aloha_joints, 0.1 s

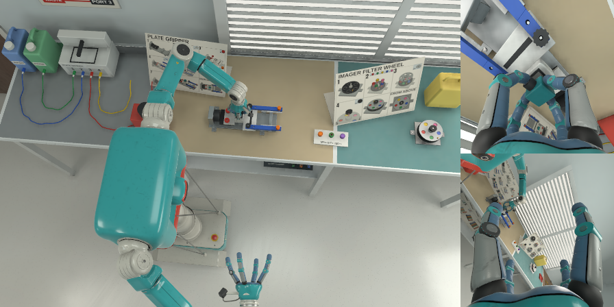R joints 41 42 9 97 128 -89 28, 420 -233 532, -10 99 -7, 92 12 36, 126, tips 0 -73 123, 72 0 123, 0 72 123, -72 0 123. L joints 5 82 -29 111 -107 71 -62, 312 490 111, 0 1 -100, 1 -100 -1, 30, tips 0 21 122, 24 0 122, 0 -22 123, -26 0 122. Torso joints 615. Base. Camera 445 -314 1814, -9 32 -94, 99 9 -6
[0.088, 1.427, -0.504, 1.933, -1.872, 1.240, -1.077, 0.24, 0.000, 0.021, 0.122, 0.024, 0.000, 0.122, 0.000, -0.022, 0.123, -0.026, 0.000, 0.122, 0.710, 0.735, 0.156, 1.689, 2.243, -1.552, 0.496, 1.00, 0.000, -0.073, 0.123, 0.072, 0.000, 0.123, 0.000, 0.072, 0.123, -0.072, 0.000, 0.123, 0.615, 0.000, 0.000, 0.000]

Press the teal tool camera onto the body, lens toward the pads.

[0.090, 1.425, -0.505, 1.931, -1.873, 1.241, -1.076, 0.12, 0.000, 0.001, 0.111, -0.006, -0.003, 0.105, -0.001, 0.009, 0.104, 0.004, -0.003, 0.105, 0.710, 0.734, 0.156, 1.688, 2.243, -1.552, 0.496, 1.00, 0.000, -0.073, 0.123, 0.072, 0.000, 0.123, 0.000, 0.072, 0.123, -0.072, 0.000, 0.123, 0.615, 0.000, 0.000, 0.000]
